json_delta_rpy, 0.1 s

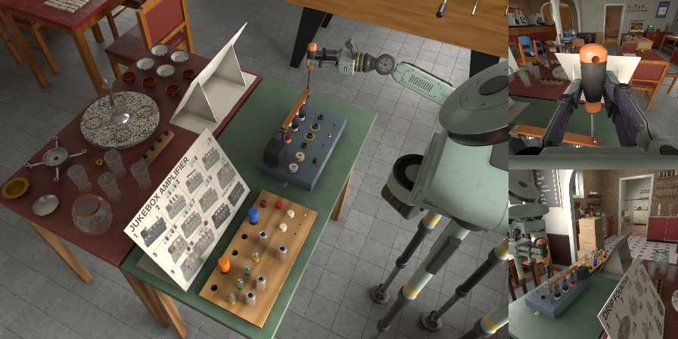R 674 -343 298, 98 16 -12, 16 -99 0, 32. Base. Camera 303 780 1189, 29 -53 -79, -89 -46 -2

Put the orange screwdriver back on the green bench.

{"arm": {"position": {"x": 1.2, "y": -1.7, "z": -0.4}, "rotation": {"roll": 0.2, "pitch": -0.2, "yaw": -0.1}, "grip": 0.16}}
